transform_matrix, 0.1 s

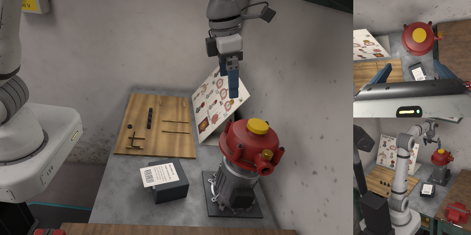R 628 73 412, 29 3 -96, 7 -100 0, 110. Base. Camera 507 -429 637, 1 82 -58, 99 7 11
matrix: 0.954 0.075 0.289 0.628 0.070 -0.997 0.026 0.073 0.290 -0.004 -0.957 0.412; gripper: 0.110
base: 0.000 0.000 0.000

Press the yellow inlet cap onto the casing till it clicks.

matrix: 0.988 0.074 0.133 0.576 0.073 -0.997 0.012 0.051 0.134 -0.002 -0.991 0.413
